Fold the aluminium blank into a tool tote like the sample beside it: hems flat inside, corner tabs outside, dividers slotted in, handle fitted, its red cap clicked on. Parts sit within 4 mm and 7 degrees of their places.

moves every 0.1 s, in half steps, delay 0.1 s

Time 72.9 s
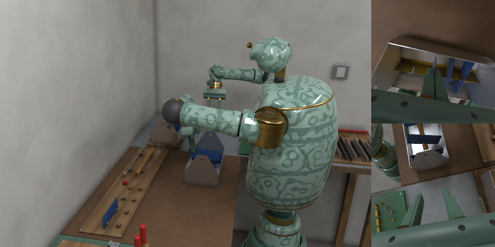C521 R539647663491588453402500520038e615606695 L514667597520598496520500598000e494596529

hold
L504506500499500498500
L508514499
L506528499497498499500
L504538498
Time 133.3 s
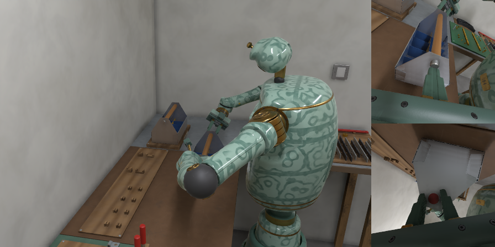C521 R534663637458544420585550483028e625618693 L522664566527544586596479481000e514617450

hold
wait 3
R501500502
R502500504
R502500504
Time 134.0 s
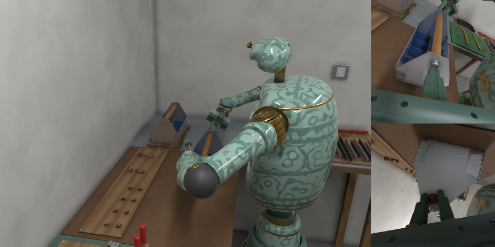C521 R534663637458544420585550483019e625618693 L522664566527544586596479481000e514617450

R502500504
hold
hold
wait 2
R501498502500500500521 L495488467486500502500
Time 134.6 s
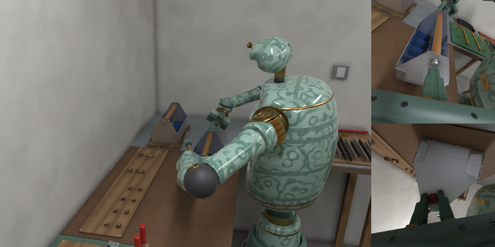C521 R534663638458544420585550483019e625618693 L522664566527544586596479481000e514617450

R503498507504500498500 L488474438469500505540
R507488532516500497500 L486454434462500508500
R514476557531500495500 L490440448460500509500
R513456564538500492500 L492430458460500509500
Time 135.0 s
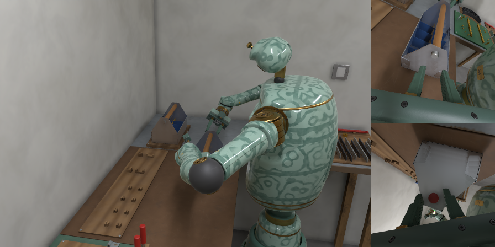C521 R535662640459547422585550485040e626616693 L520660556525558577596479484040e518608445

R511440554538500492500 L493432464464500507500
R508430542538500492500 L496456476476500504500
R506432534536500493500 L498482490
R502456521524500496500
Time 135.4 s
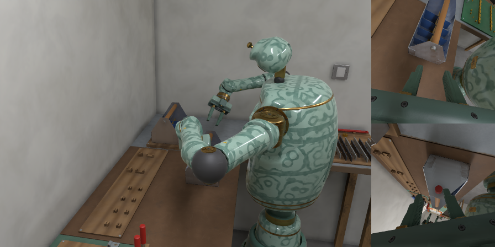C521 R537651652462568438588548498040e630606693 L519647549522576561598481489040e519601444

R501484508
hold
hold
hold
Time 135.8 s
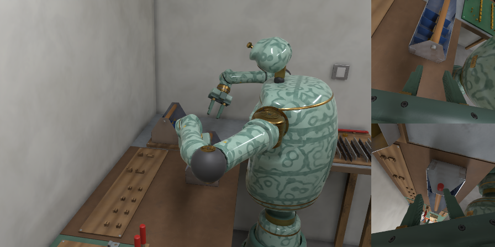C521 R538645655463575446589546503040e630605693 L519647549522577560598481489040e518601444

hold
hold
R499500498
hold
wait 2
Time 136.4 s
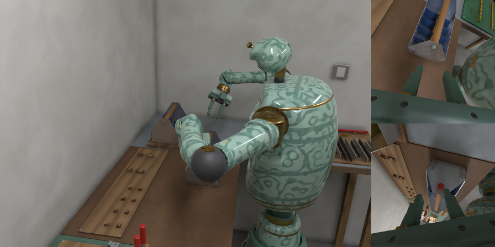C521 R538646654463575446589546503040e630605693 L519647549522577560598481489040e518601444

hold
hold
hold
hold
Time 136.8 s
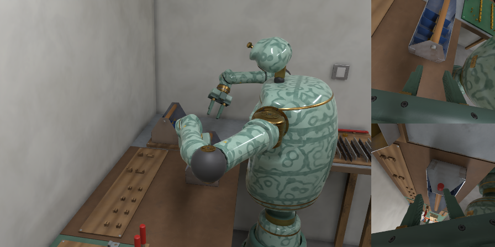C521 R537646654463575446589546503040e630605693 L519647549522577560598481489040e518601444

hold
hold
hold
hold
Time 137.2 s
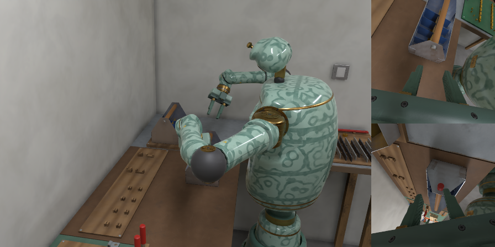C521 R537646654463575446589546503040e630605693 L519647549522577560598481489040e518601444

done
